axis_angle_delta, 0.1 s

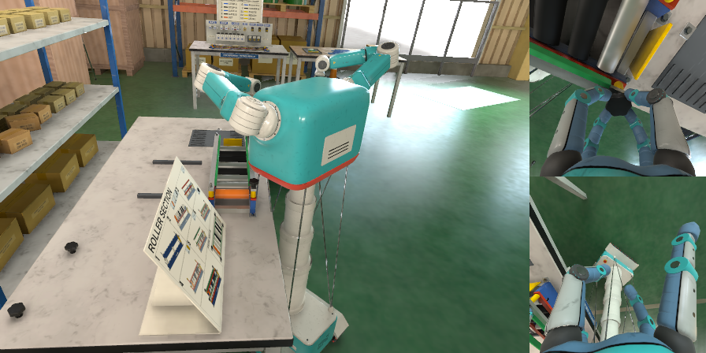R 273 -423 1067, 1 1 -100, -99 12 -1, 32, tips 0 -23 123, 92 0 112, 0 23 123, -94 0 111. L 401 -86 983, 0 0 -100, 86 50 0, 28, tips 0 21 123, 20 0 122, 0 -20 122, -22 0 123. Base. Camera -653 960 1586, 58 -65 -49, -72 -69 6

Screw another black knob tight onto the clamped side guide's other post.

right position: 0.0 0.0 0.0; gripper: 3.2; thumb: 0.0 0.0 0.0; index: 0.4 0.0 -0.4; middle: 0.0 0.1 0.0; ring: -0.3 0.0 -0.3
left position: 0.0 -0.1 0.1; rotation: 0.00 0.00 -1.00 28.0; gripper: 1.4; thumb: 0.0 -1.1 -0.5; index: -1.5 0.0 -0.7; middle: 0.0 1.5 -0.7; ring: 1.6 0.0 -0.8
base: 0.0 0.0 0.0
